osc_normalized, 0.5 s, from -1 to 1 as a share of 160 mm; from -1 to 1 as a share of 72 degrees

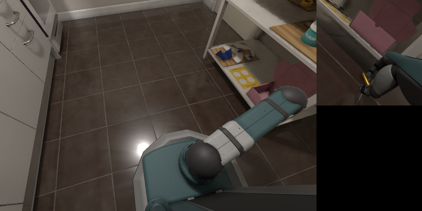R 261 -514 71, 16 -31 -94, 25 -91 34, 13, tips 15 26 124, 15 65 125, 6 43 73. Base. Head -12 58. Camera 7 159 964, 51 -10 -85, -20 -98 0

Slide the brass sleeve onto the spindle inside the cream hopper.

[-0.061, -0.057, -0.047, 0.057, -0.248, -0.191, 0.72, 0.000, 0.000, 0.000, 0.000, 0.000, 0.000, 0.000, 0.000, 0.000, 0.000, 0.000, 0.000, 0.000, 0.000]
